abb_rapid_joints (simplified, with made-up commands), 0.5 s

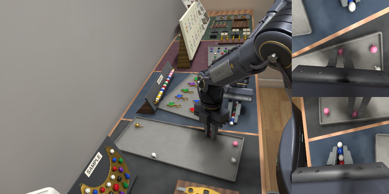R joints 27 37 53 124 -28 31 -50, 347 -11 856, -2 57 -82, 100 4 0, 15. L joints -17 27 5 113 -27 51 -69, 394 103 858, 1 0 -100, -94 33 0, 16. Torso joints 426. Base. Camera 205 719 1440, 49 -69 -53, -85 -50 -14
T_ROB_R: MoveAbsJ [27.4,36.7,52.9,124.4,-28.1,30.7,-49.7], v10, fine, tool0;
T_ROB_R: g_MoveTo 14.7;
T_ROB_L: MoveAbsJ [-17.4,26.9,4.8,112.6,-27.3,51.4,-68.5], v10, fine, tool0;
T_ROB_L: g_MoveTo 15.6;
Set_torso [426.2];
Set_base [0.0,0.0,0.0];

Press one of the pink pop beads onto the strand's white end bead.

T_ROB_R: MoveAbsJ [30.6,36.2,54.4,124.7,-27.5,31.8,-51.9], v30, fine, tool0;
T_ROB_R: g_MoveTo 0.0;
T_ROB_L: MoveAbsJ [-18.2,24.7,5.5,111.2,-25.8,55.1,-68.2], v20, fine, tool0;
T_ROB_L: g_MoveTo 0.4;
